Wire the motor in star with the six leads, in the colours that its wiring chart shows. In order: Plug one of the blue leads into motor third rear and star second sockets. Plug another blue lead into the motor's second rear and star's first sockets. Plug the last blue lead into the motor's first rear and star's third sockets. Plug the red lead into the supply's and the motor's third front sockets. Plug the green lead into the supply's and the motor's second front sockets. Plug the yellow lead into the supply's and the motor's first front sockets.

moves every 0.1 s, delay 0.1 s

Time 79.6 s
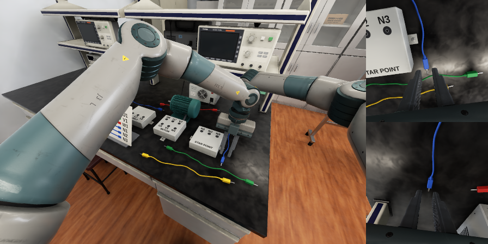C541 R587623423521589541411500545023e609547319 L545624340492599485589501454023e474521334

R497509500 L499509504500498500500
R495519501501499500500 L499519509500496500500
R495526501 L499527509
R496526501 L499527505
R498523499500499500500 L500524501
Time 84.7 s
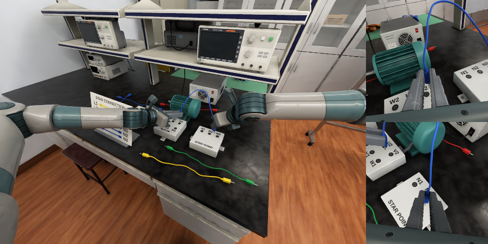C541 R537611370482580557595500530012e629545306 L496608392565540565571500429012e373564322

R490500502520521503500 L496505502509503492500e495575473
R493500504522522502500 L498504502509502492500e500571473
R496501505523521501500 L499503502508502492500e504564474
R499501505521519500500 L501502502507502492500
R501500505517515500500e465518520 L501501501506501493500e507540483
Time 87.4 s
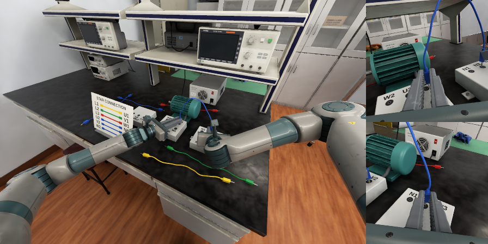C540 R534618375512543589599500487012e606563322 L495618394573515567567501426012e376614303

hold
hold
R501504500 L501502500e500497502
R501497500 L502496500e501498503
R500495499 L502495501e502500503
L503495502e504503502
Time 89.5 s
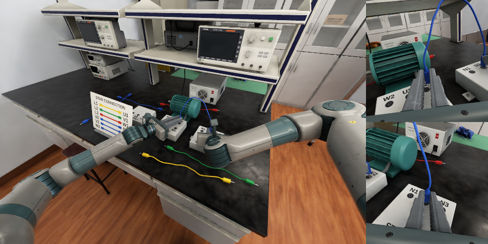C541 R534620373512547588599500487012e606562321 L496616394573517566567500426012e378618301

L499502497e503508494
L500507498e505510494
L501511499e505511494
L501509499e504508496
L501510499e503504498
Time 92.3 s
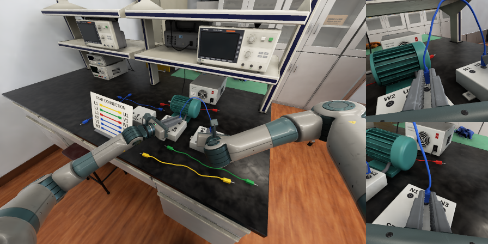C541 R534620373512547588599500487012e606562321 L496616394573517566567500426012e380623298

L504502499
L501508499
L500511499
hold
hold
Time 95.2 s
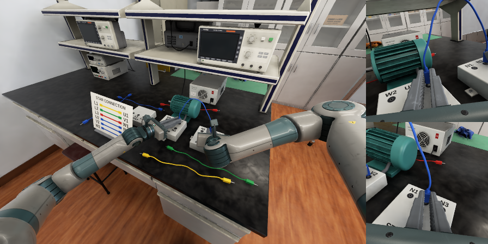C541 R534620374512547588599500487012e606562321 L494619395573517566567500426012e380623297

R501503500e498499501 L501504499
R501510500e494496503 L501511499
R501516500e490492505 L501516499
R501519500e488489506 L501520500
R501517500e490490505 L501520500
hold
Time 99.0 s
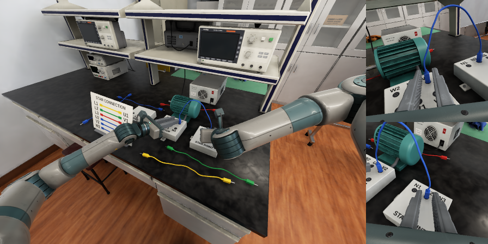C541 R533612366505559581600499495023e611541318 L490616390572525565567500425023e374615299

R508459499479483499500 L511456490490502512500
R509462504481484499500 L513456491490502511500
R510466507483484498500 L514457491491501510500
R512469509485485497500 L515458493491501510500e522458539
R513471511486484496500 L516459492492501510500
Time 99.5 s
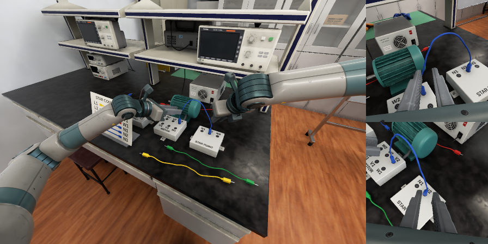C541 R536595365488582556598499522023e624522303 L494597386567547557565499424023e378598316

R514473512486484496500 L516459493492501510500
R515475514487483495500 L516460492491501510500
R516476515487482494500 L517462491491501510500
R517479516487481493500 L517465490490501511500
R519481517487479492500 L517468489490501512500
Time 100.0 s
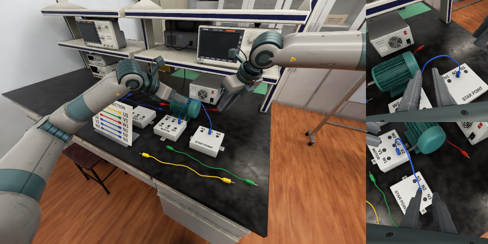C541 R542584371483593534590500544023e624517301 L501581384560563549564499423023e390580331

R519486515488479492500 L515475489490501512500
R517491513490479492500 L512483489490501511500
R512495509493484494500 L508490491492501508500
hold
hold
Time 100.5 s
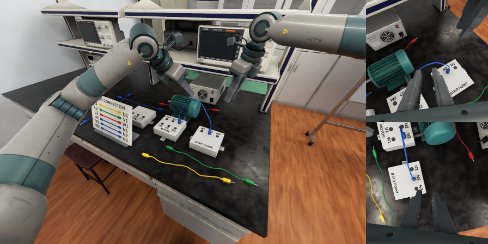C541 R549578377486598515575501566023e617518306 L507572380550577539563498423023e404564339

R500499499500499499500
hold
hold
hold
hold
hold
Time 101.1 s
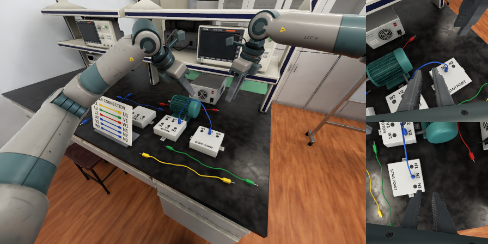C541 R550578378488599512571500570023e616518307 L507571379548579537563498423023e405563340

L499500499
R500499499
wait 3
B503504502
B507511506
B512519510
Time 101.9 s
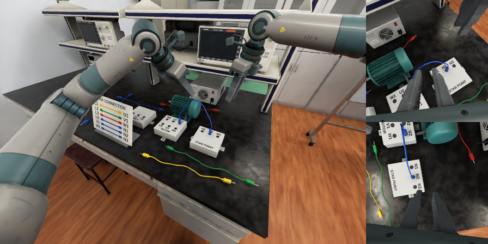C541 R550578378487598512571500570023e616518307 L507571379548579537563498423023e405563340

L496500501500500500500 B516526514
B520532517
L498499499 B523538520
B527544523
B530549526
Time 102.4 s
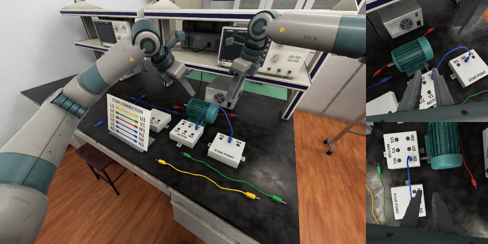C541 R550578378487598512571501570023e618518305 L507571379548580537563498423023e407563339

B532553529
B534556531
B535559532
B536561532
B536561532
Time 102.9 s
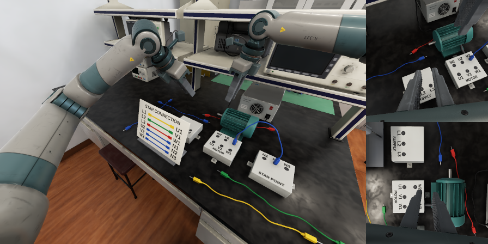C541 R550578378488599512571501570023e615518307 L507571379548580537563498423023e405563340

B536561533
B536560532
B535558531
B533554529
B530550527
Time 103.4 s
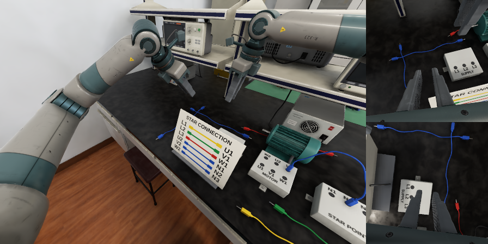C541 R550578378488599512571500570023e616518307 L507571379548579537563498423023e405563339

B528546525
B525541522
B522535519
B517528515
B513521512
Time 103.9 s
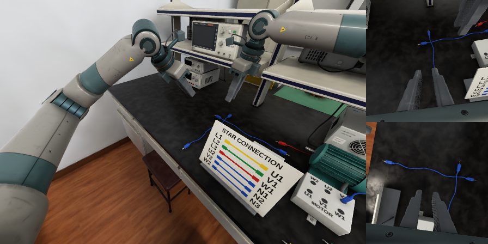C541 R550578378488599512571500570023e618518305 L507571379548579537563498422023e408563339

B509514508
B505507504
hold
hold
hold
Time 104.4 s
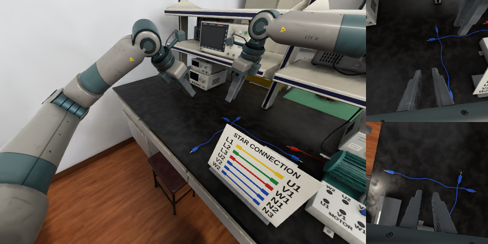C541 R550578378488599512571500570023e616518307 L507571379548579537563498422023e405563340

hold
hold
R505501503498494498500 L501501496497500503500
R512502506496487495500 L505504491494501506500
R520506512494480492500 L508510486491501510500
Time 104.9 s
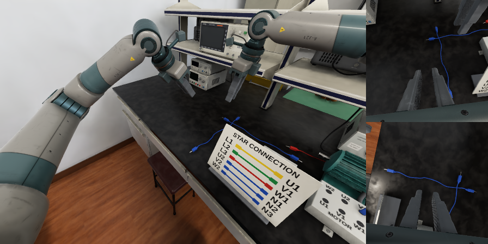C541 R550578378488599511570500571023e616518307 L507571379547580537563498423023e405562340

R525512516493476490500 L510517483490501512500
R530518521493473488500 L509525481489501513500
R533522523494471488500 L509532479488501514500
R534526525495470488500 L509537478488501514500e525493506
R535530526497469488500 L509541478488501514500e523494505
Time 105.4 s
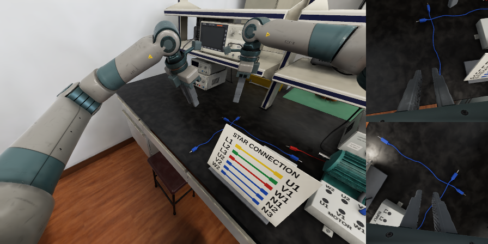C541 R562585387501600499538501593023e607522314 L511581372532592521562496422023e416559343

R534534527499468488500 L507544479488501513500e521496504
R533536527500468489500 L506546480488501513500e522497504
R529538528501468490500 L505546481488501513500e523501504
R527540528501468490500e489525511 L504547482489501513500e525507503
R524541527502468490500 L503546484489501512500e525504503
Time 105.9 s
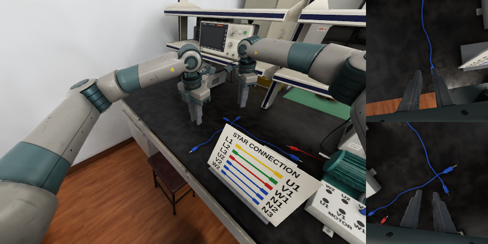C541 R576599399517599501493500600023e601530320 L514600363513599504562495422023e425556345

R520541526503468491500 L502545485490500512500e523504502
R516542525504468492500 L500542487491500511500
R512541523504469493500 L499539489491500511500
R508537520504472495500 L498533492492501510500e523508501
R504531516503477496500 L498527494493501508500e521500501
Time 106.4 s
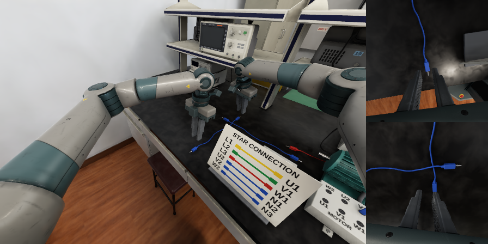C541 R584618410525596514449500586023e600541322 L515619358496599489563494422023e434560346

R502519509502485497500 L498516496496500505500
R500508504
hold
hold
hold
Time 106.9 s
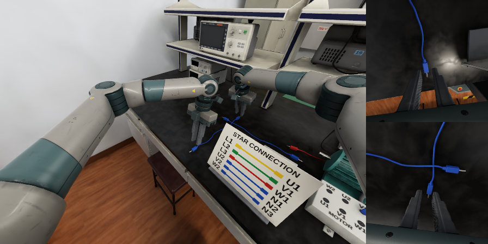C541 R584624413525595521435501576023e602545322 L515624357490598484563494422023e439559346

hold
R499497495500503501500 L489490518501504501500
R497495490500507501500 L478480537501508501500
R494491482500512501500 L468474551501512502500e493475499
R489487475500515500500 L463475554501515502500e495469499
R485480464499519501500 L459481552502519503500
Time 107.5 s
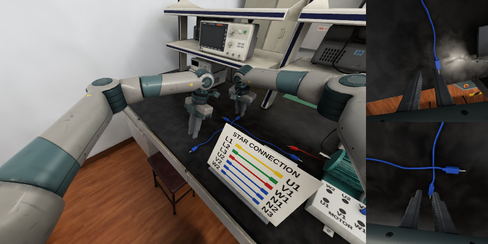C541 R584624411526595519440500580023e602544322 L509620367488598486557495418023e438555346

R482477455499521501500 L459488548502521503500
R483479455499522501500 L464494540502522503500
R486484462499520501500 L472498532502520503500
R492491475499514501500 L483500520502514502500
hold
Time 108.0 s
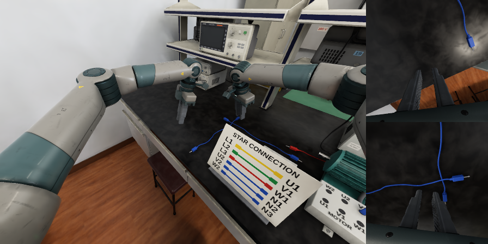C541 R578616395529595511465500594023e606537319 L494615386481598492531498405023e435548345

hold
hold
R499499499
hold
hold
hold
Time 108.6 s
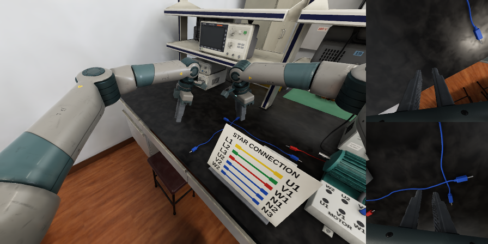C541 R577615392529595508471500596023e607536318 L492616389479598494525500403023e435548345

R499499499
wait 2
B501501497
B503506487
R499499499 B506513474
R499499499 B510519460
B513524448
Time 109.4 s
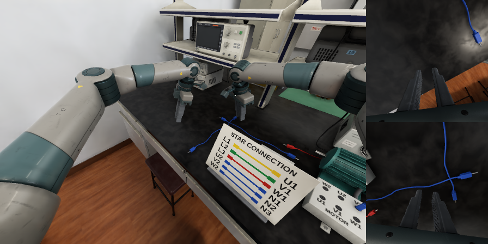C541 R576615392529595508471500596023e607536318 L492616389479598494525500403023e435548347

B516529438
B518532431
B519534427
B519535425
B519534426
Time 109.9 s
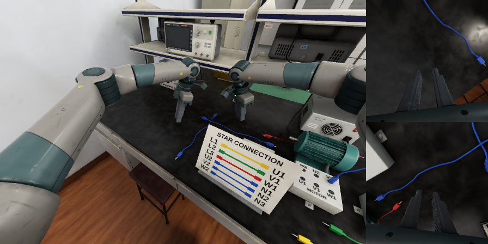C541 R577615392529595508471500596023e608536317 L492616389479598494525500403023e437548348

B518532429
B516529436
B514525445
B511520457
L499498499500500500500 B507514470
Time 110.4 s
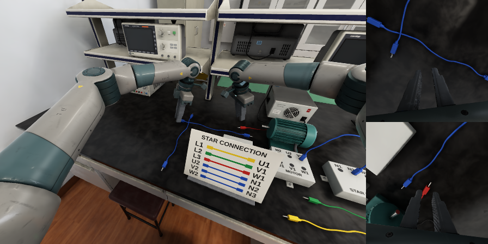C541 R577616392529595508471500596023e608536317 L492616389479598494525500403023e436548347

B504508483
L500498498
hold
hold
R499498493500506500500 L495499508500506501500
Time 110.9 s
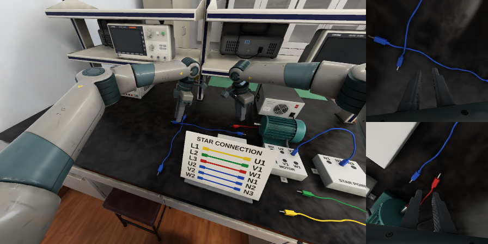C541 R576615392529595508471500596023e607536318 L492615389479598494525500403023e435548345

R499497487500513500500 L491499518500513501500
R500497482500520501500 L489500527500520502500
R502498481500525501500 L490502531500524502500
R503506483500527501500 L493508532500526502500
R504515486499528501500 L496516531501526502500
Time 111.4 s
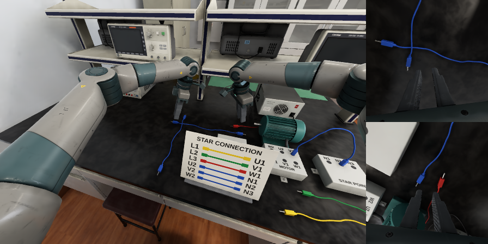C541 R577615388529596504486500599023e607536318 L489616395477597497510499401023e437548345

R503525489499525501500 L498523527501523501500
R501528492500521501500 L499525522501519501500
R500521494500513500500 L500518513501512501500
hold
hold
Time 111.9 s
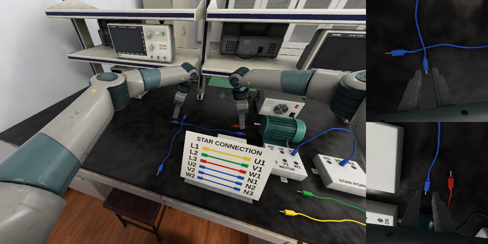C541 R578624383527596493524501597023e607541319 L488624407475597506476499403023e442552345

R499499499
hold
L499500499
R500507499 L499508499
R500521499500501500500 L498521498
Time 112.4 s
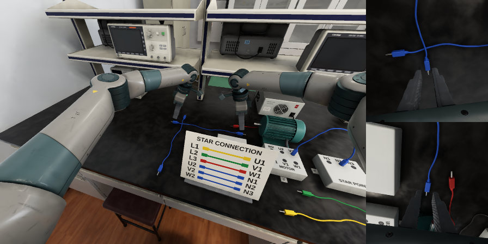C541 R578625383527596492525501597023e606542319 L488625408475597507474500403023e442553346

R500531499 L498530498
R500532499 L499531498
R499523499 L499523499
R499515499 L500515498
R499507499 L499508498
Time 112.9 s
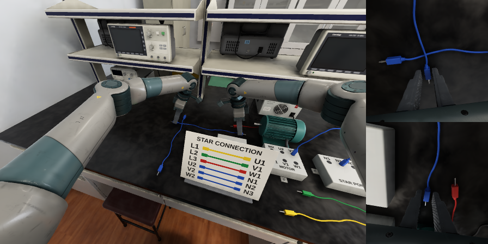C541 R578635383527596491526501596023e606548320 L488635408475597506474500403023e442558345

hold
R500501499
hold
hold
R500501499500500500477 L499501499500501500477
hold
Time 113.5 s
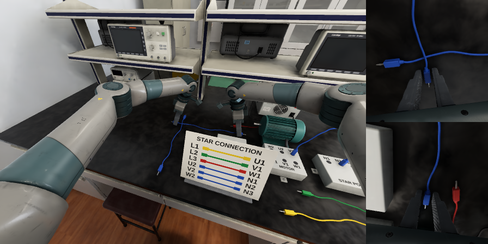C541 R578637384527596492526501597023e606549321 L488637408475597507474500403023e442560346

hold
hold
hold
hold
R499494498500502503500 L500492498500496498500
R498486498501504506500 L501483497499492497500
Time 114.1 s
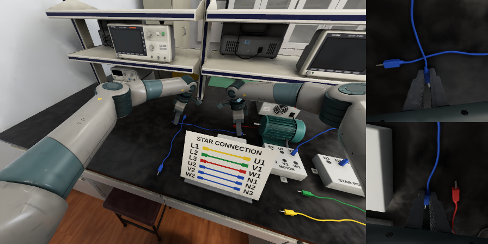C541 R578637384527596492526500596012e606549321 L488637408475597507474500404012e442560346

R497478499504508511500 L505474494499486494500
R496471498506511515500 L509469492499481492500
R495466497507514518500e532487479 L516469491499476490500
R495460497508515520500e535489477 L524471491499473488500
R495456498509516520500e537487472 L531474493500472487500
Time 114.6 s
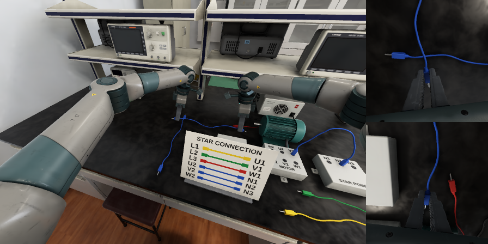C541 R577629383511599495537500593012e615546315 L491628406483598502494500400012e440555346

R496452498511516520500e538492471 L537476494502472486500
R496450498512516520500e538492468 L541480495504473485500
R497450498512515519500e536494467 L544482496505473485500
R498451499513514519500e533495468 L546485498506473485500
R499454501513514517500 L546487499507474485500
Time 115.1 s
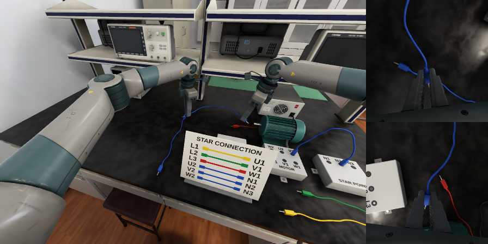C541 R575608383481597514559500580012e631541302 L508618404504600502538500407012e440553346

R500459503514514516500 L545489500508475485500
R500465504514513515500 L541490500509476485500
R501474505512511513500 L533490500509478487500
R501482505510509511500 L526492500509482489500
R500489504507506507500 L515494500506489493500
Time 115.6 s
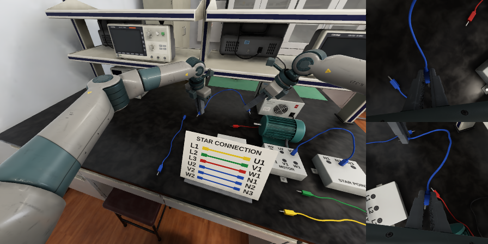C541 R575593385466586537573501568012e643541289 L525614404521596519568500426012e440554346

hold
L501498499
R499499499
hold
hold
hold
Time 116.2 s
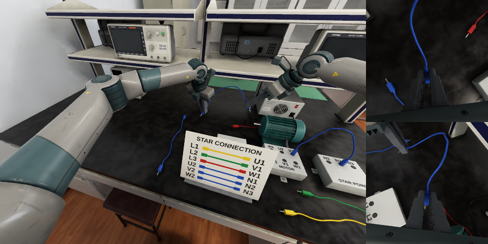C541 R576591385463583542576501565012e646542285 L529613404523594524573499431012e438554346

hold
L498499500
hold
L498499499500499500500
hold
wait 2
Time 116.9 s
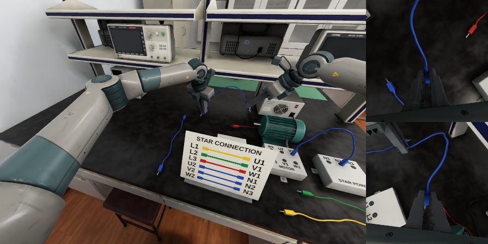C541 R576592385463583542576501565012e646542285 L528613404523594524573499432012e438554346

B500500498
B494496492
B482489481
L501497497 B469481468
B458475456
B451471449
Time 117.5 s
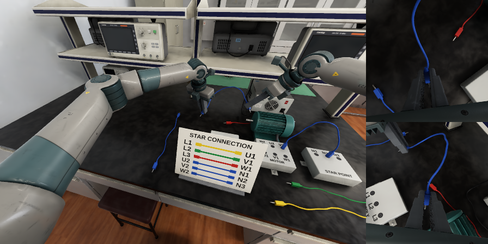C541 R576592384464584541576501565012e647542283 L529614403524594523573498432012e439553344

B449470447
B451471448
B456474453
B465479461
B476485473
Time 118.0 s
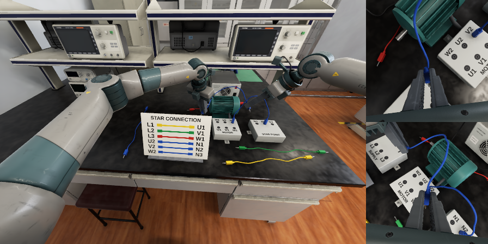C541 R575591386463583542576501565012e645542286 L528613405523594524573500432012e438554347

B489493487
hold
hold
hold
hold
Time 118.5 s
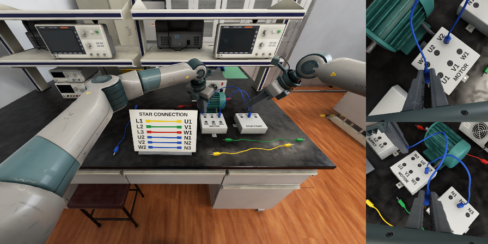C541 R575592386463583542576501565012e646542286 L528614405523594524573499432012e439554346

hold
hold
hold
hold
hold
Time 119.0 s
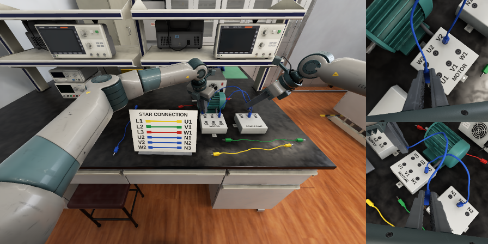C541 R576591386463583542576501565012e646542286 L528613405523594524573500432012e438554346

hold
hold
R500497502503503503500 L505497499503495497500
R502497506507506505500 L511496500507489494500
R505499509511508508500 L517495501511484491500
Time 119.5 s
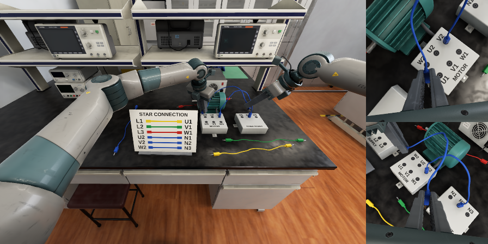C541 R576591386463583543576501564012e646542285 L529613405523594525574499433012e438554346

R509502512513510509500 L520494500514481490500
R511507514514510510500 L521496501516480490500
R512510516515511510500 L520498501518480490500
R513516517515510509500 L518499502519479491500
R513519518516510509500 L515500502521479491500
